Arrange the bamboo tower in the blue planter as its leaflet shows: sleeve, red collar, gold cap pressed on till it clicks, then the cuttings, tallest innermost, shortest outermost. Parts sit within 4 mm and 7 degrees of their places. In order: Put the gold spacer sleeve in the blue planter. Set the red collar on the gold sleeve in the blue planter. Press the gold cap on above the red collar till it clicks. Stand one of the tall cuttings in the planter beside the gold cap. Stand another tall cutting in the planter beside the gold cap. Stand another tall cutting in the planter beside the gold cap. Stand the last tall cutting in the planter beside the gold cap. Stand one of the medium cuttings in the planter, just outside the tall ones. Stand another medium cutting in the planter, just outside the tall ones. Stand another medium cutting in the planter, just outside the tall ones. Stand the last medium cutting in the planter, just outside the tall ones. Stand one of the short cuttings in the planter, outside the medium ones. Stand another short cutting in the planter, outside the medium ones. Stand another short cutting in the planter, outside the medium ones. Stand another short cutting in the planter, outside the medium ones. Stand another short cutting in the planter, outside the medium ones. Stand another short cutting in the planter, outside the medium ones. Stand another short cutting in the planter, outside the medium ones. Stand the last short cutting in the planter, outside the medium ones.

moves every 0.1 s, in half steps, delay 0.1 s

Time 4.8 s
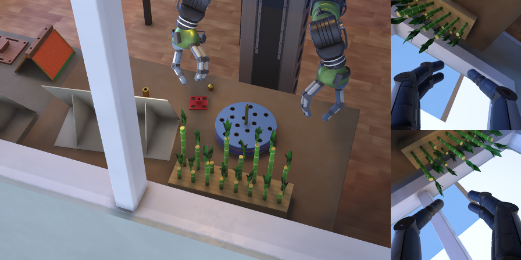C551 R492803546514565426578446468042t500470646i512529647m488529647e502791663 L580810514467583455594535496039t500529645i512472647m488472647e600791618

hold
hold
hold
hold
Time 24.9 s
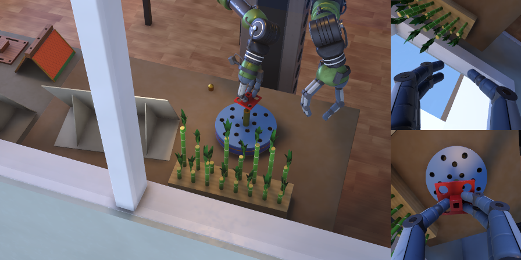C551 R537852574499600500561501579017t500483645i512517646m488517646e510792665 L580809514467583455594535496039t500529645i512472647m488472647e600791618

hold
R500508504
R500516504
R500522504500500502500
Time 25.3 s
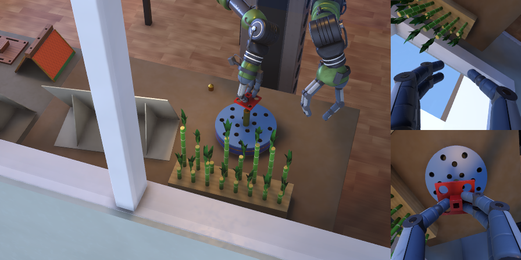C551 R537853574500600500561500579017t500483645i512517646m488517646e510792666 L580809514467583455594535496039t500529645i512472647m488472647e600791618

R498520502
R498522502
R498524502
R500524502
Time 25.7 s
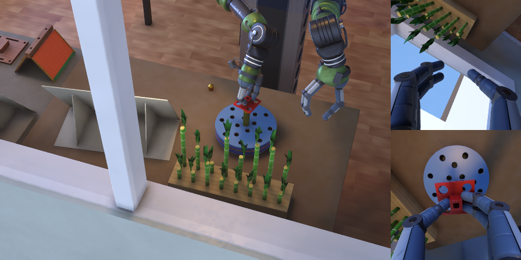C551 R537857574499600500561500579017t500483645i512517646m488517646e510792665 L580809514467583455594535496039t500529645i512472647m488472647e600791618

R500522504
R500514502
hold
R500500502
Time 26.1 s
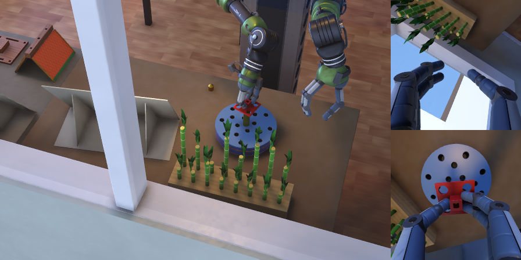C551 R537861574499600500561500579017t500483645i512517646m488517646e511791665 L580809514467583455594535496039t500529645i512472647m488472647e600791618

hold
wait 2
R498510502
R498520502
R498526502
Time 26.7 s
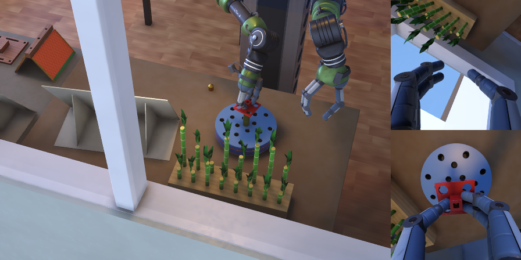C551 R537862574499600500561500579017t500483645i512517646m488517646e511791665 L580809514467583455594535496039t500529645i512472647m488472647e600791618

R500522502i500498500
R500514502t500501500i500499500m500499500
Rt500499500i500501500m500501500
Rt500498500i500502500m500502500
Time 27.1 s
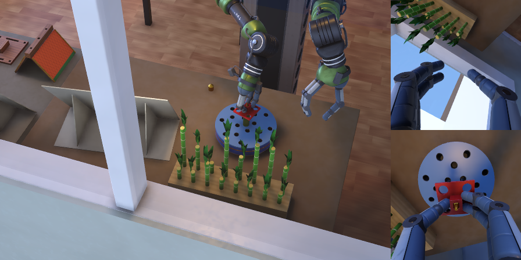C551 R537866574499600500561500579018t500483645i512518647m488517646e511791664 L580809514467583455594535496039t500529645i512472647m488472647e600791618

Rt500496500i500504500m500504500
Rt500495500i500505500m500505500
Rt500494500
Ri500503500m500503500
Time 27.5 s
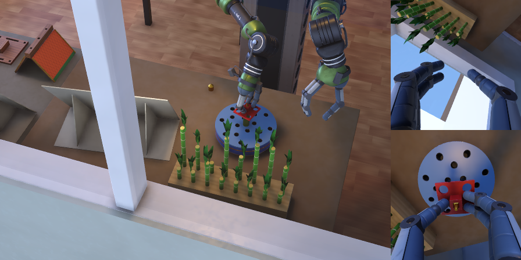C551 R537866574499600500561500579026t500479645i512522647m488522646e511791664 L580809514467583455594535496039t500529645i512472647m488472647e600791618

hold
hold
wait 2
R500486502t500496500i500504500m500504500
R498472504
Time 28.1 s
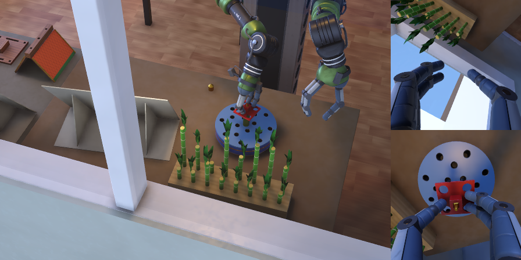C551 R537866574499600500561500579032t500475645i512524647m488524646e511791664 L580809514467583455594535496039t500529645i512472647m488472647e600791618

R496460506500498500500i500504500m500504500
R493460515500496500500t500498500
R484474531502492502500
R470496554502486504500t500501500i500499500m500499500
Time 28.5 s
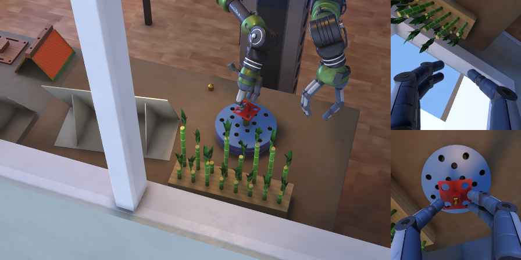C551 R536860575499600500560501580040t500471645i512528647m488528647e510792666 L580809514467583455594535496039t500529645i512472647m488472647e600791618

R454524582505480508500t500501500i500499500m500499500
R443544603505476508500
R439558617504474504500
R439566621504472498500
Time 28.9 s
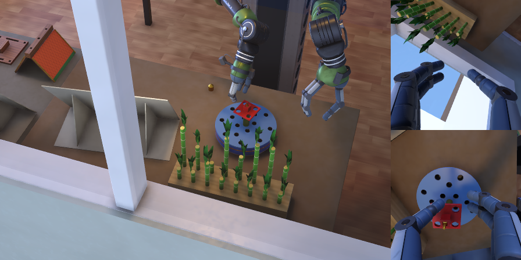C551 R529864589495600502550500587038t500472645i512527647m488527647e505793677 L580809514467583455594535496039t500529645i512472647m488472647e600791618

R439570623503474492500
R441572623501478490500
R441568623497480492500
R443562621496480494500
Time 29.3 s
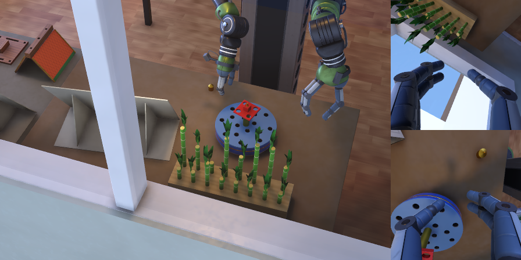C551 R518876609499600504537497593038t500472645i512527647m488527647e496791697 L580809514467583455594535496039t500529645i512472647m488472647e600791617

R450550610494482496500
R459542593496486498500
R471530568496490500500
R481520546498492502500
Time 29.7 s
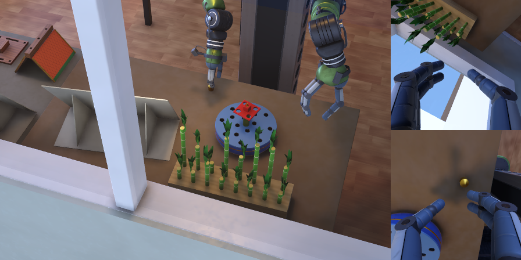C551 R510885627501600501527499596038t500472645i512527647m488527647e492786714 L580809515467583454594535496039t500529645i512472647m488472647e600791617

R492510525
hold
R498500504500500500500
hold
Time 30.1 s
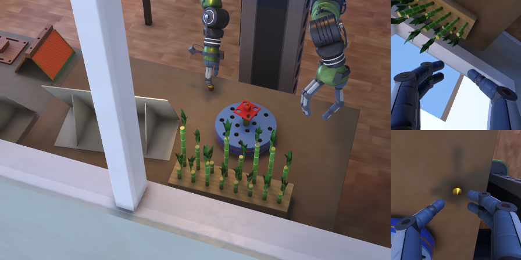C551 R508887631500600500524500597038t500472645i512527647m488527647e492784718 L580809514467583455594535496039t500529645i512472647m488472647e600791617

hold
R500514502
R498530504t500503500i500497500m500497500
R498548504t500503499i500497499
